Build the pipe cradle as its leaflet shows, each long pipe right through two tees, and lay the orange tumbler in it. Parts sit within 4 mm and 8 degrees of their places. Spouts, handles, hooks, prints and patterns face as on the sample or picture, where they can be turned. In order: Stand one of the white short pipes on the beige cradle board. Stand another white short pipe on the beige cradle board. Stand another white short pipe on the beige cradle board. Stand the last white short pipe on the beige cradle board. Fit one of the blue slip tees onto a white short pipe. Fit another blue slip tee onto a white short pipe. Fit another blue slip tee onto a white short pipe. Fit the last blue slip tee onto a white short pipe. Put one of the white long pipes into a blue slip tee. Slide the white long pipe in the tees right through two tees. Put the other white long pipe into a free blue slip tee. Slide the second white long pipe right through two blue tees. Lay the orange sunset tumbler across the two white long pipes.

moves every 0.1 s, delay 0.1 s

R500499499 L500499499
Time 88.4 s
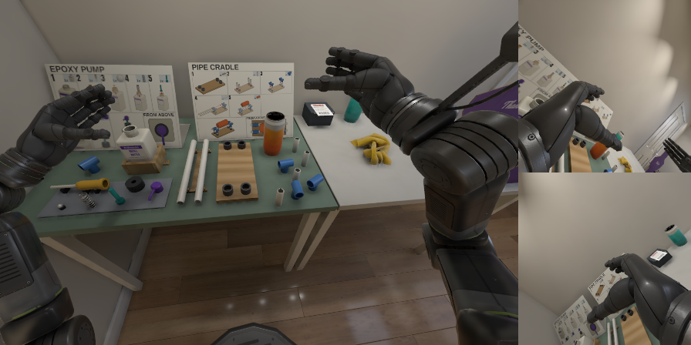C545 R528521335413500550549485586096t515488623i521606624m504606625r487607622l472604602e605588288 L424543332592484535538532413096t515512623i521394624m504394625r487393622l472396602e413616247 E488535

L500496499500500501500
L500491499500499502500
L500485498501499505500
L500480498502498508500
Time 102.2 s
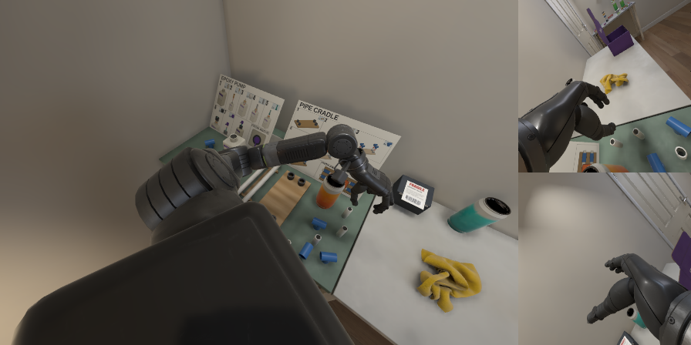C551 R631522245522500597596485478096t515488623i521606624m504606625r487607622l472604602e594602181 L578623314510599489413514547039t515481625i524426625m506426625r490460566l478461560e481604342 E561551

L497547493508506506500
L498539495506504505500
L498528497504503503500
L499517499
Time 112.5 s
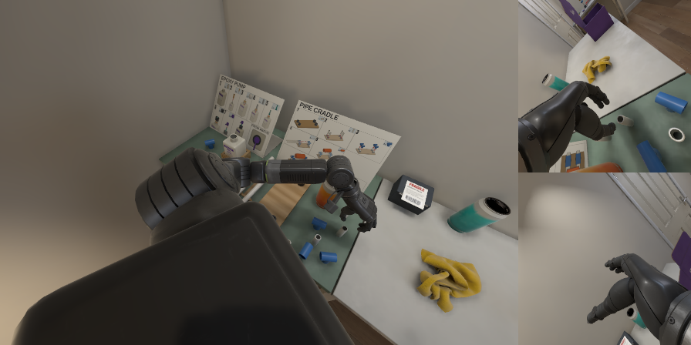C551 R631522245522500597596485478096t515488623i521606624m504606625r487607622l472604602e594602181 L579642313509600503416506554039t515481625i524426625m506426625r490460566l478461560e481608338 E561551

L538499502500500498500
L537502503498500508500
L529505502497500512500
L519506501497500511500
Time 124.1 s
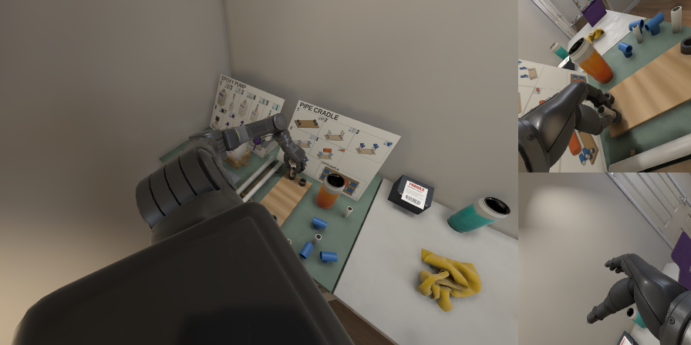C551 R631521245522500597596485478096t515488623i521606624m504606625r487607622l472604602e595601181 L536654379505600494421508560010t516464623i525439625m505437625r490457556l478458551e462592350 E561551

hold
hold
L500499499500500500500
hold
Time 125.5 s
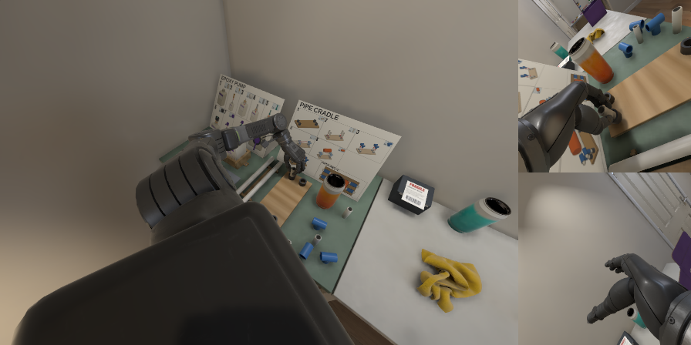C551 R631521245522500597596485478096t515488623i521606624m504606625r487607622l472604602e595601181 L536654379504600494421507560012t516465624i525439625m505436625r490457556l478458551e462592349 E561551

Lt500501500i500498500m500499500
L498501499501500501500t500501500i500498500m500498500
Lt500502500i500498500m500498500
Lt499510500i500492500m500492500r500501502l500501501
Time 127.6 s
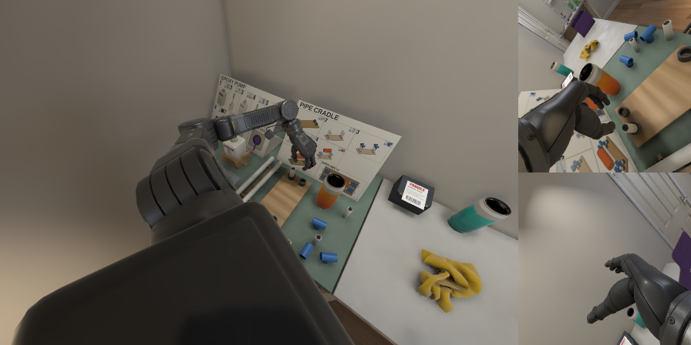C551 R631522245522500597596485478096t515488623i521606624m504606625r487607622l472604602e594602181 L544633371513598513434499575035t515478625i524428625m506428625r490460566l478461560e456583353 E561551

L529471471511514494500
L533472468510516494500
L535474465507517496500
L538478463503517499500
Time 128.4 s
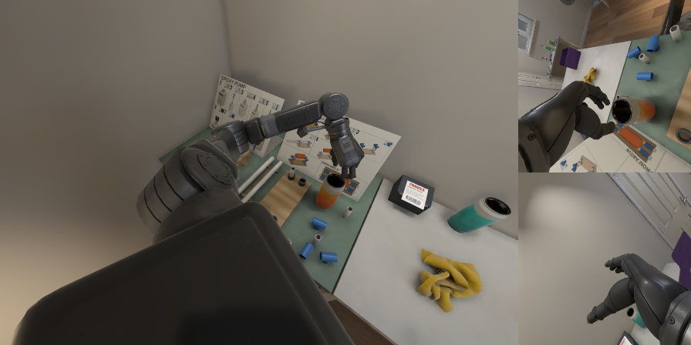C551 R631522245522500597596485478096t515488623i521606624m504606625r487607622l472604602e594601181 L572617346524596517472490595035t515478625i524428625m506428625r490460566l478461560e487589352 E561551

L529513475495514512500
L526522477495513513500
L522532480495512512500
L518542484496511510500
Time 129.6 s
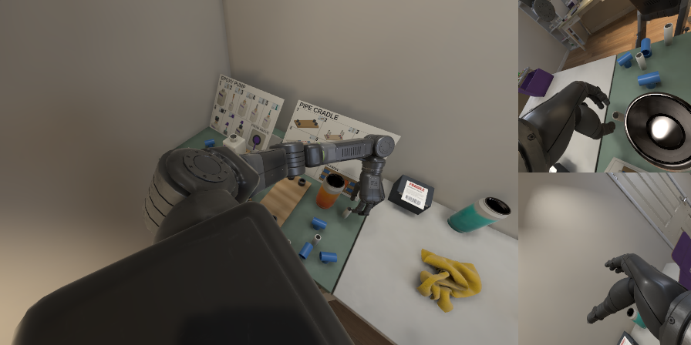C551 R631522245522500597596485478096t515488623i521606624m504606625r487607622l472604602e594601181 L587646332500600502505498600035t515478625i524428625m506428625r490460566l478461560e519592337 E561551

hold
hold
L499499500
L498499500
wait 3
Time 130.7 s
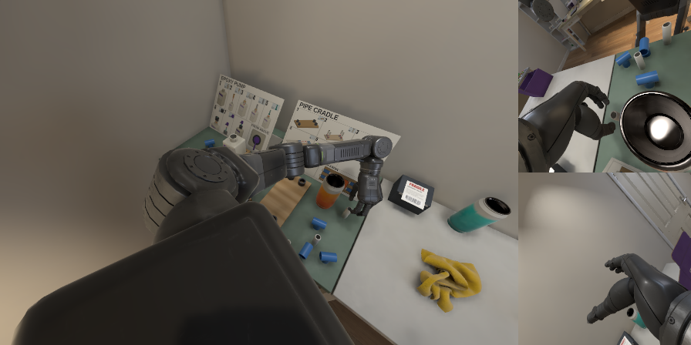C551 R631522245522500597596485478096t515488623i521606624m504606625r487607622l472604602e594601181 L586649332500600501506499600038t515480625i523427625m506426625r490460566l478461560e518593337 E561551

L497524500499500500500
L498523500
L499516499
L499510499
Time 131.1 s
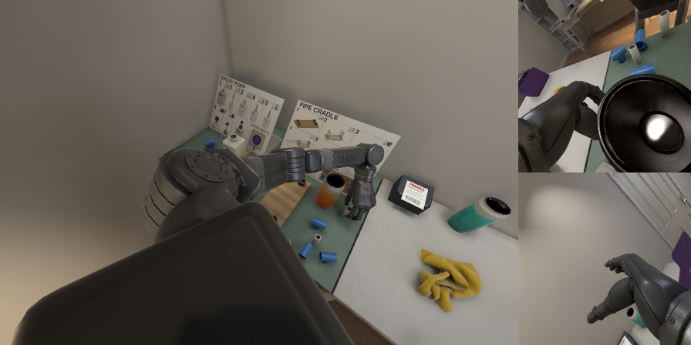C551 R631522245522500597596485478096t515488623i521606624m504606625r487607622l472604602e594601181 L586658332499600500506500600039t515480625i524426625m506426625r490460566l478461560e520595334 E561551

L499504500
hold
hold
hold
L499498499500500499500t500493500i500506500m500505500
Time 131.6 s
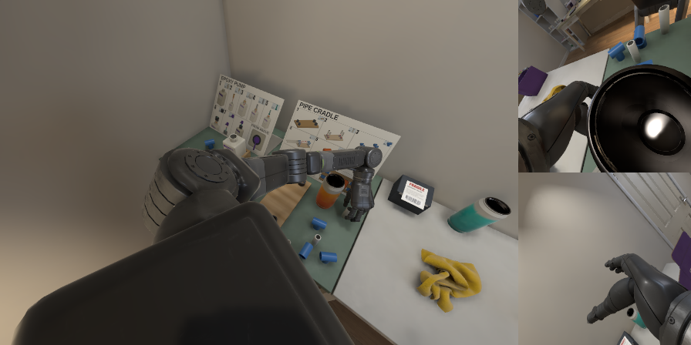C551 R631522245522500597596485478096t515488623i521606624m504606625r487607622l472604602e594601181 L586659332499600500506500600039t515480625i524426625m506426625r490460566l478461560e520595334 E561551

Lt500487500i500511500m500511500
L499498500i500512500m500512500
L499498500t500494498i499503499m500503499
Lt501483494i499508497m500508496r500500498l501500498
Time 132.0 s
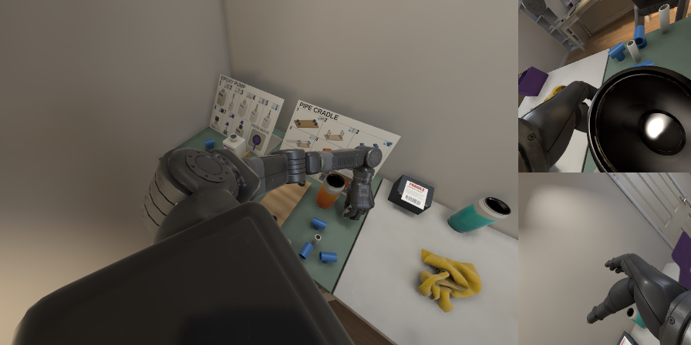C551 R631522245522500597596485478096t515488623i521606624m504606625r487607622l472604602e594601181 L586659332500600500506500600017t515469625i524437625m506436626r490460566l478461560e520595334 E561551

Lt502478492i498510497m500510496r500500497
L499498500t502478492i498512497m499512496r500500497l501500497
L499497500t502477491i498512496m499513495r500500497
L499492500r500500497l500500498
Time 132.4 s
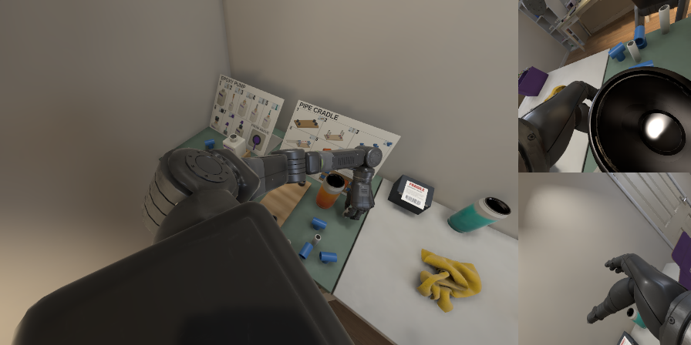C551 R631522245522500597596485478096t515488623i521606624m504606625r487607622l472604602e594601181 L586658332500600500506500600012t515465623i523439625m505437625r490460562l479461557e520595334 E561551

L499485499t502480492i499510496m500511495r500500497l500500498
L499472500500499499500t502482493i499508497m500510496r500500497l500500498
L498459500t501483494m500509496l500499498e489491515
L496448502501498497500t501485495i499507498r500499497l500499498
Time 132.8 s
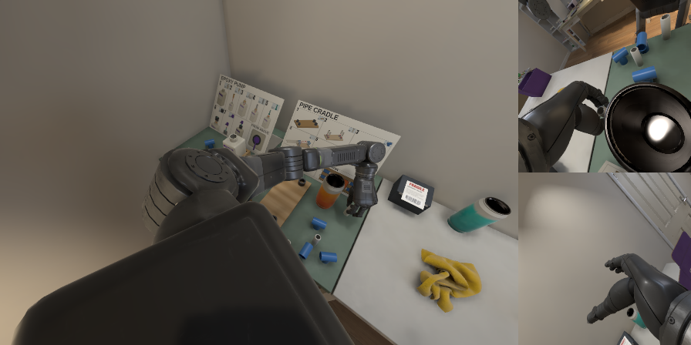C551 R631522245522500597596485478096t515488623i521606624m504606625r487607622l472604602e594601181 L586651332501600500505500600012t515465623i524439625m506437625r490460559l479461554e518595336 E561551

L495443503502498496500m500508497l500499498
L492441505503497493500t501483494m500509496l500499498
L489442507504497490500t501482493i498508497r499499499
L485446510506496487500t502480493i498510497m500511496l500499499
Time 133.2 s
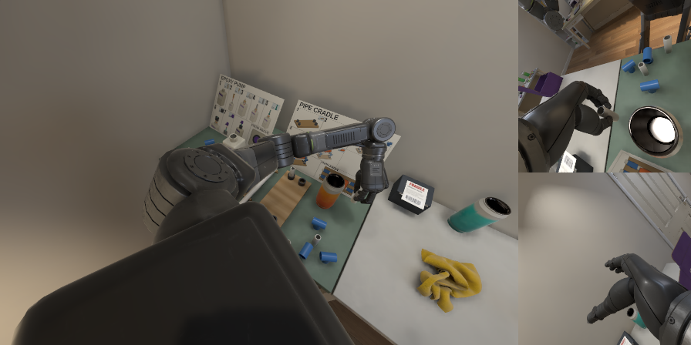C551 R631522245522500597596485478096t515488623i521606624m504606625r487607622l472604602e594601181 L583626334511599505501495600013t515466624i524439625m506437625r490459557l478459551e508589346 E561551

L482452513508495485500
L479462515509494484500t501481493r500498499
L476471518510493483500
L471485523510492485500t501483494i499508497m500510496
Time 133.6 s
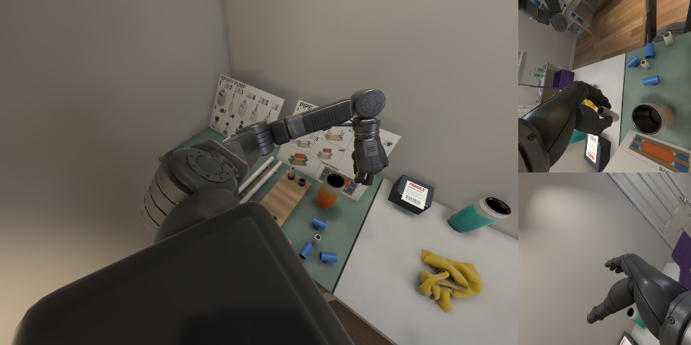C551 R631521245522500598596485478096t515488623i521606624m504606625r487607622l472604602e594601181 L576610341531593518490484598012t515466624i523439625m506437625r490457556l478458551e492586353 E561551

L467496529509491487500t501485495m500509496
L465510532505491494500i499507498
L465522533500491501500t501486496m499508497
L469530532494491508500
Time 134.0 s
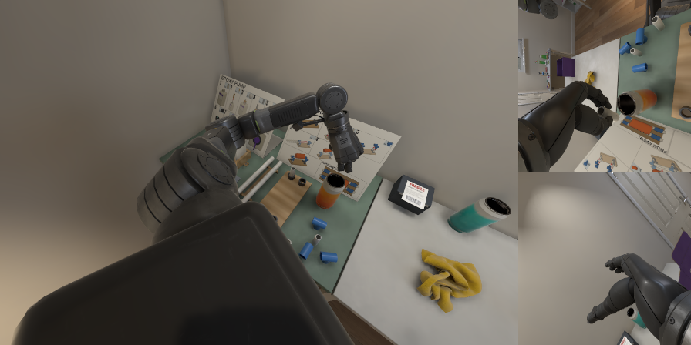C551 R631521245522500597596485478096t515488623i521606624m504606625r487607622l472604602e595601181 L563612354537588530476478595013t515466624i524440625m506437625r490457556l478458551e471584355 E561551

L474534529489492512500t501487496i499506498
L479534525486493514500m500507497
L482534521485494514500t501489496i499505498
L485534518485495513500t501489497m500506498
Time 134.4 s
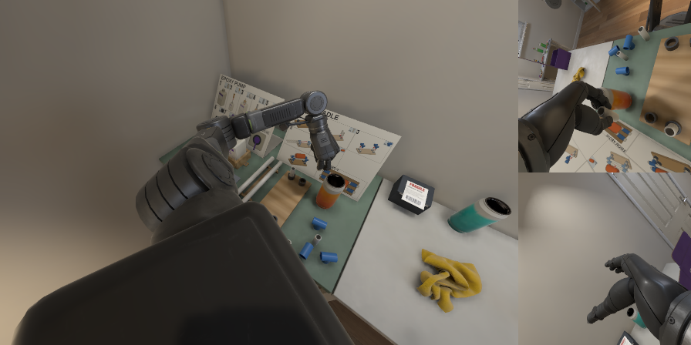C551 R631521245522500597596485478096t515488623i521606624m504606625r487607622l472604602e594601181 L553626364519597516470490595013t515467624i524440625m506437625r490457556l478458551e470585354 E561551

L487537516485495512500
L489537513487495510500t501487496m500507497
L491535509490496508500
L494527505494497505500
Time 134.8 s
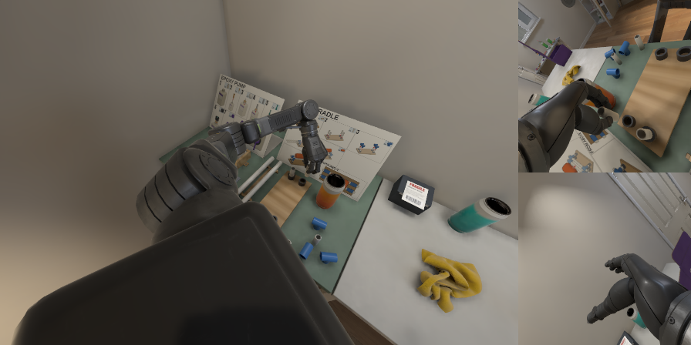C551 R631521245522500597596485478096t515488623i521606624m504606625r487607622l472604602e594601181 L548642369504600498464503593013t515467624i524440625m506437625r490457556l478458551e478590352 E561551

L498517502
L499507500
L499502499
hold
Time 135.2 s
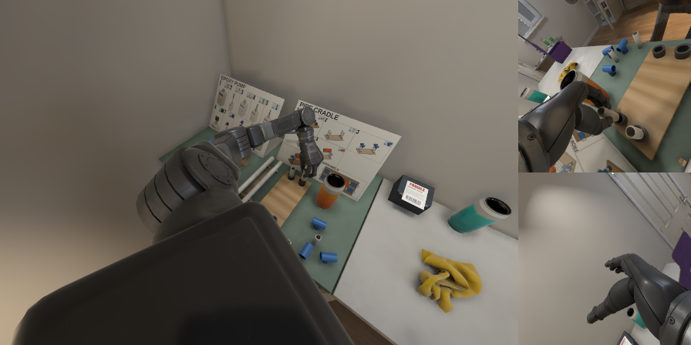C551 R631521245522500597596485478096t515488623i521606624m504606625r487607622l472604602e594601181 L548647370502600496463505593013t515467624i524440625m506437625r490457556l478458551e480591352 E561551

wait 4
L500498498
hold
hold
hold
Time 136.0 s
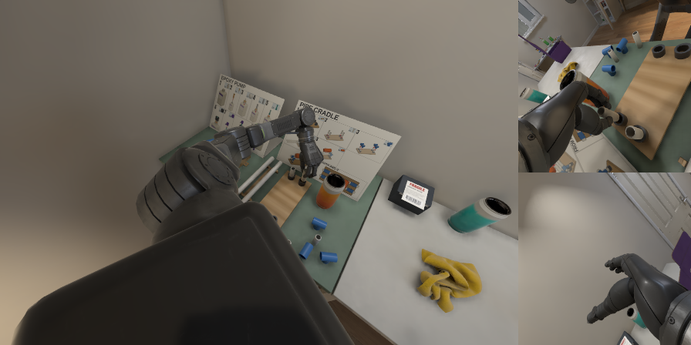C551 R631521245522500597596485478096t515488623i521606624m504606625r487607622l472604602e594601181 L548647370502600496463504593013t515467624i524440625m506437625r490457556l478458551e480591352 E561551

L500499499t503480493i498509497m500510496r500500501
L500501499500500501500t504472488i497513495m499514494
L499502499i497514495
L499503500501500501500t503472488m499515494
L499503500i498515494r500500499
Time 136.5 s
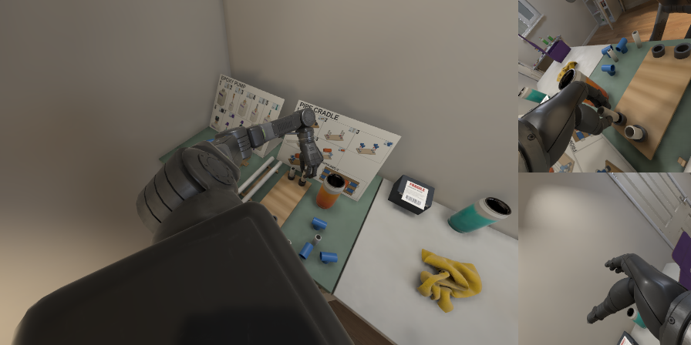C551 R631522245522500597596485478096t515488623i521606624m504606625r487607622l472604602e594601181 L547648370501600496463504593012t516465624i523439625m505438625r490457556l478458551e481591351 E561551

L500504499
L500504498t503474489i498514495m500513494
L500505498t502475490i498513495
L499505499t502476490i498512495
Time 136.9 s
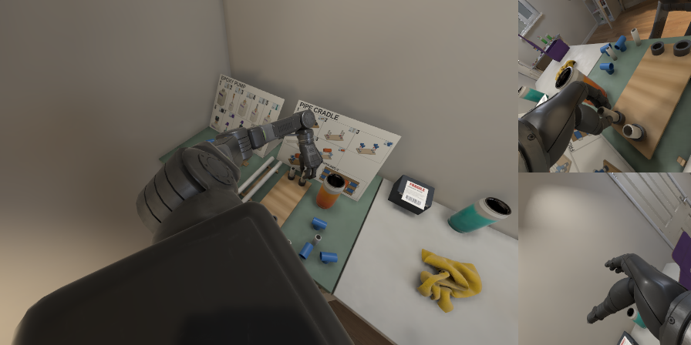C551 R631521245522500597596485478096t515488623i521606624m504606625r487607622l472604602e594601181 L548650370501600497463503593012t516466624i523440625m505438625r490457556l478458551e481592351 E561551

L499506499t502479492i498511496m501511495
L499508499t502477491
L500510499t502476491i498512496
L500512499500500501500t501475490m499512495
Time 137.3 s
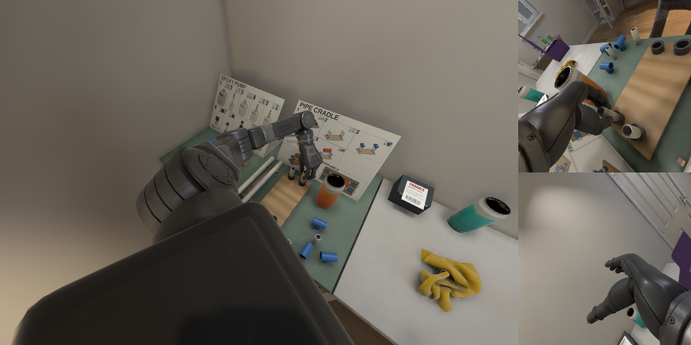C551 R631521245522500597596485478096t515488623i521606624m504606625r487607622l472604602e595601182 L548651370501600497463503593012t516466624i523440625m507438625r490457556l478458551e482592351 E561551

L499512499
L499513499
L499515499t503474489
L499515499t503473489
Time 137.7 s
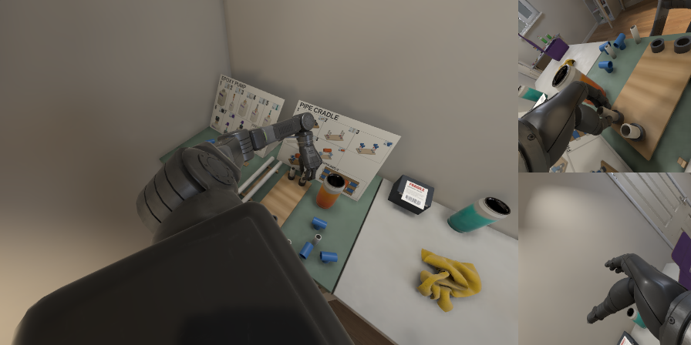C551 R631521245522500597596485478096t515488623i521606624m504606625r487607622l472604602e595602182 L548652371501600497463503593012t515466624i523440625m506438625r490457556l478458551e483593351 E561551

L499515499
L499516499m500513494
L499516499
L499516499
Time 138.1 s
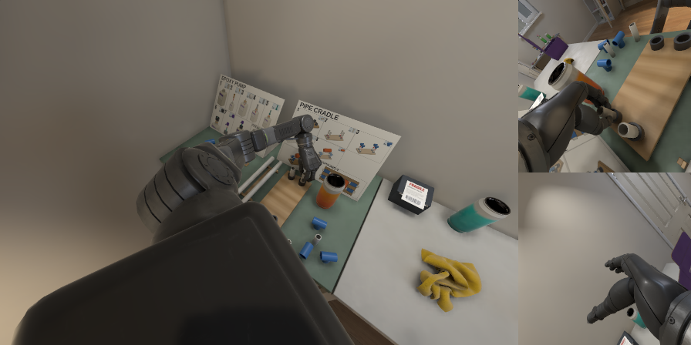C551 R631521245522500597596485478096t515488623i521606624m504606625r487607622l472604602e595602182 L548655371501600497463503593011t516466624i523440625m506438625r490457556l478458551e484593351 E561551

L500500501500500500500
L500500500
hold
L500501499
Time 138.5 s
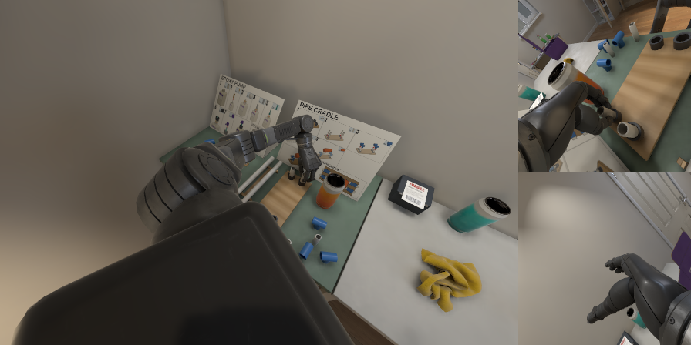C551 R631521245522500597596485478096t515488623i521606624m504606625r487607622l472604602e594601181 L548655370501600497463503593012t516465624i524439625m506438625r490457556l478458551e483593350 E561551

hold
hold
L500499499
hold
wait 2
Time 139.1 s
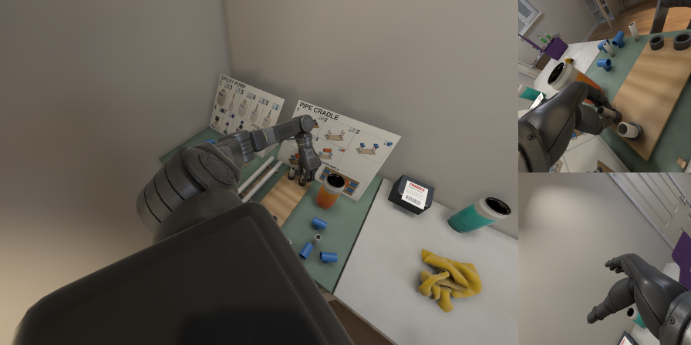C551 R631521245522500597596485478096t515488623i521606624m504606625r487607622l472604602e594601181 L548655370501600497463503593012t516466624i524439625m506437625r490457556l478458551e483593350 E561551

hold
L500499499
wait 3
Lt501483494i499508497m500509496
L500500498t500497499i500501499m500502499
L499501498500500501500t500501500i500499500m500499500
Lt500501500i500498500m500499500
Lt500501500i500498500m500498500
Lt500502500i500497500m500497500
Lt500509500i500493500m500492500r500502502l500501502
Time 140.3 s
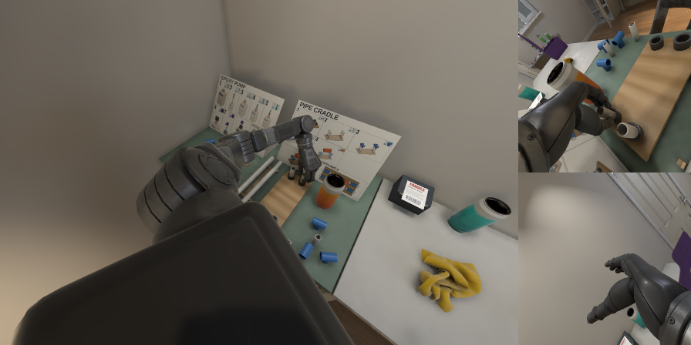C551 R631521245522500597596485478096t515488623i521606624m504606625r487607622l472604602e594601181 L547655370500600497463503593017t516468624i524437625m506435625r490457556l478458551e483593350 E561551

Lt500510500i500493500m500492500r500501504l500501503
Lt499507500m500496500r500503505l501502506
Li500497500r500501506l500501504
L500498499l500500503
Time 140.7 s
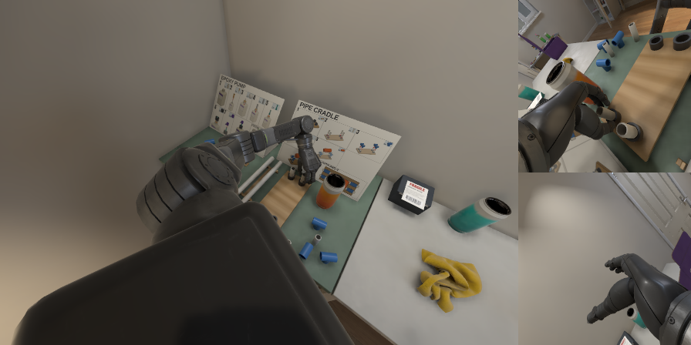C551 R631521245522500597596485478096t515488623i521606624m504606625r487607622l472604602e594601181 L547655370500600497463503593034t515478624i524430625m506428625r490460561l478460556e483594350 E561551

Lr500499503l500500502
Lr500500502
L500498499r500500502l501500501
L500496499l501500501
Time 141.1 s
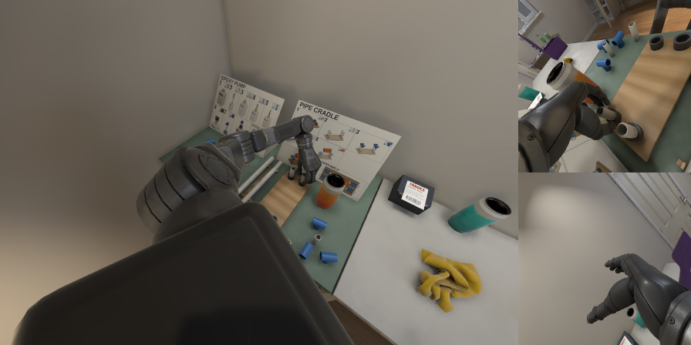C551 R631521245522500597596485478096t515488623i521606624m504606625r487607622l472604602e594601181 L547655370500600497463503593035t515478624i524428625m506428625r490459565l478460558e483593350 E561551

L499491499r500500501
L499482499l500501501
L499469497501499499500
L500458494502497498500
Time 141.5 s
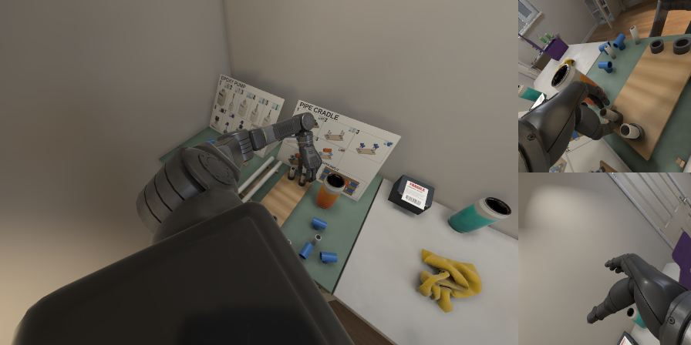C551 R631522245522500597596485478096t515488623i521606624m504606625r487607622l472604602e594601181 L547649370501600497462503593035t515478624i524428625m506428625r490460566l479461559e480592351 E561551

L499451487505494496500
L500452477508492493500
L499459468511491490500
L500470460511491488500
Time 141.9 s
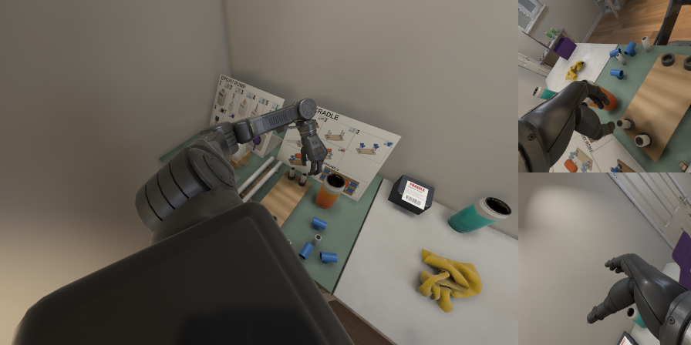C551 R631521245522500597596485478096t515488623i521606624m504606625r487607622l472604602e594601181 L548631363509599508453497588035t515478624i524428625m506428625r490460566l478461559e465587353 E561551

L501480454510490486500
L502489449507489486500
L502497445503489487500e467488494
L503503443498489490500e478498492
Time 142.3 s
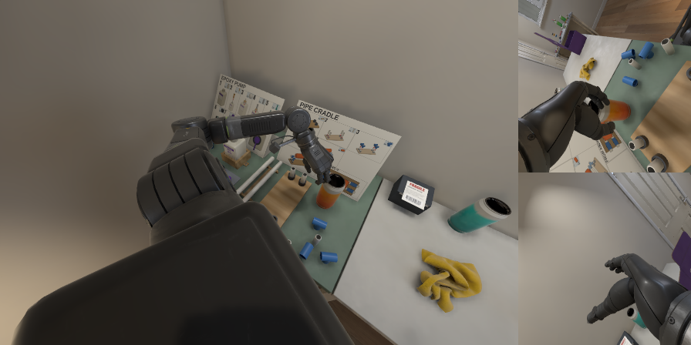C551 R631521245522500597596485478096t515488623i521606624m504606625r487607622l472604602e595601181 L549626347522595521442496581035t515478624i524428625m506428625r490460566l478461559e452583352 E561551

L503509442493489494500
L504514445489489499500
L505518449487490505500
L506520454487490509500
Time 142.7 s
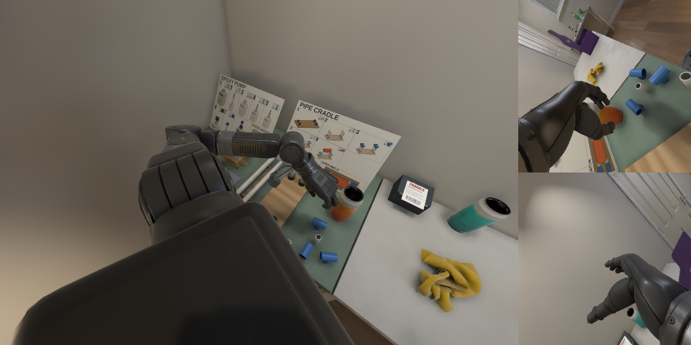C551 R631521245522500597596485478096t515488623i521606624m504606625r487607622l472604602e595602181 L550630325525596515430507571035t515478624i524428625m506428625r490460566l478461559e447586348 E561551

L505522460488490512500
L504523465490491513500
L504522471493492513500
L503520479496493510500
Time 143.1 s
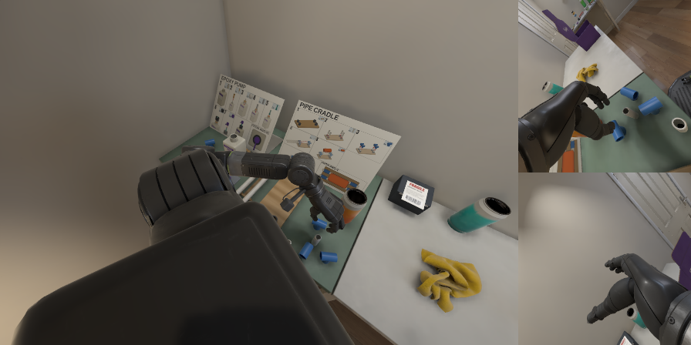C551 R631522245522500597596485478096t515488623i521606624m504606625r487607622l472604602e594601181 L552641308506600501419504559035t515478624i524428625m506428625r490460566l478461559e456602341 E561551

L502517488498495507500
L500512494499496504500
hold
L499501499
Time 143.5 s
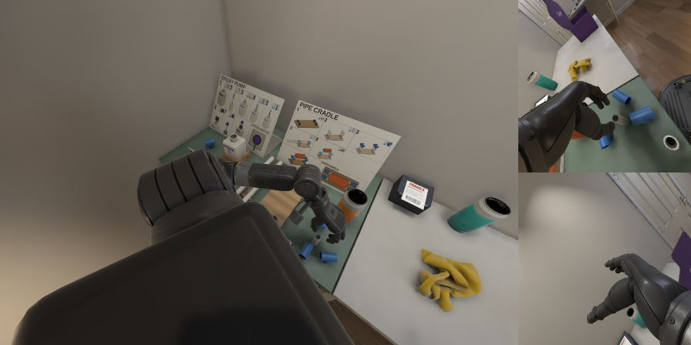C551 R631522245522500597596485478096t515488623i521606624m504606625r487607622l472604602e594601182 L552646304499600499416499554035t515478624i524428625m506428625r490460566l478461559e459606338 E561551

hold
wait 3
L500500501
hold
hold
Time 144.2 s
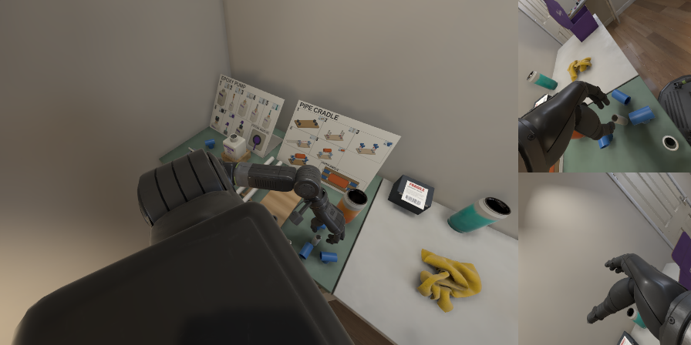C551 R631522245522500597596485478096t515488623i521606624m504606625r487607622l472604602e594602181 L552646304499600500416500554035t515478624i524428625m506428625r490460566l478461559e459606338 E561551

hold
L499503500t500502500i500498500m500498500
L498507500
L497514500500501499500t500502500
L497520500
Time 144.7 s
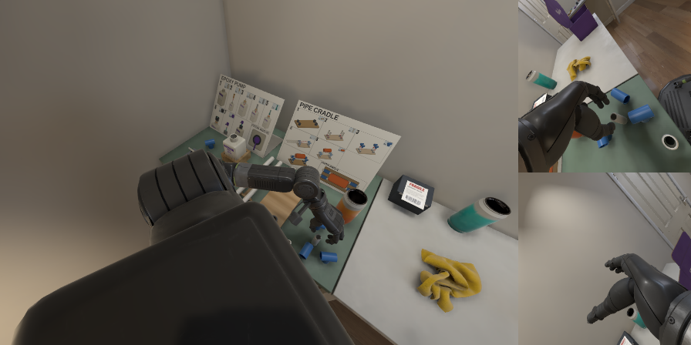C551 R631522245522500597596485478096t515488623i521606624m504606625r487607622l472604602e594602181 L551648305499600500416500554038t515480624i524427625m506426625r490460566l478461559e458606338 E561551

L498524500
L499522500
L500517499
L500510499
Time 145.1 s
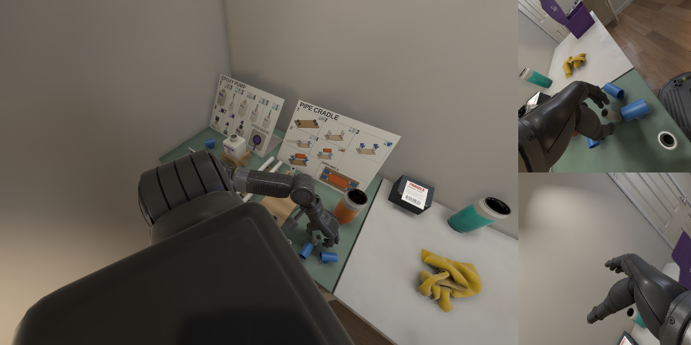C551 R631522245522500597596485478096t515488623i521606624m504606625r487607622l472604602e594601181 L551657305500600499416500555039t515480624i524427625m506426625r490460566l478461559e456607335 E561551

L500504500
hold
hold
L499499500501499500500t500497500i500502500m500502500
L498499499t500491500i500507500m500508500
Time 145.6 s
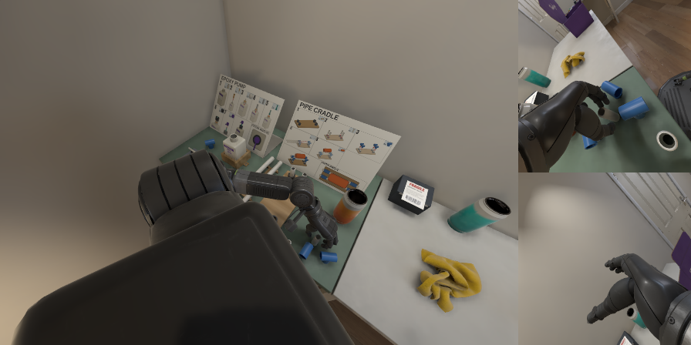C551 R631522245522500597596485478096t515488623i521606624m504606625r487607622l472604602e594602181 L551659305500600500416500555039t515480624i524427625m506426625r490460566l478461559e456608335 E561551

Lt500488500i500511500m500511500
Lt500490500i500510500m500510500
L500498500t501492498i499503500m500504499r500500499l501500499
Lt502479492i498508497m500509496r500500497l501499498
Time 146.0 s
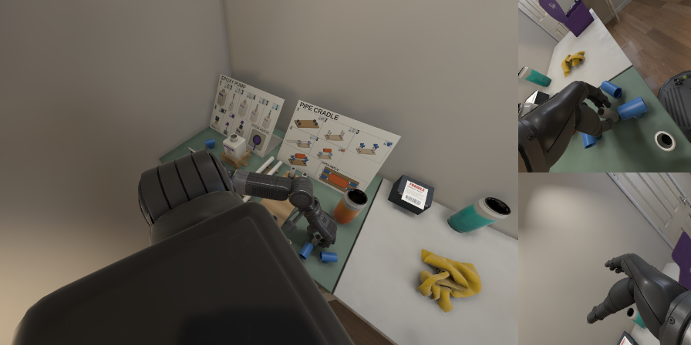C551 R631522245522500597596485478096t515488623i521606624m504606625r487607622l472604602e594602182 L550659305500600500416500554017t515469624i524438625m506437625r490460566l478461559e456608334 E561551

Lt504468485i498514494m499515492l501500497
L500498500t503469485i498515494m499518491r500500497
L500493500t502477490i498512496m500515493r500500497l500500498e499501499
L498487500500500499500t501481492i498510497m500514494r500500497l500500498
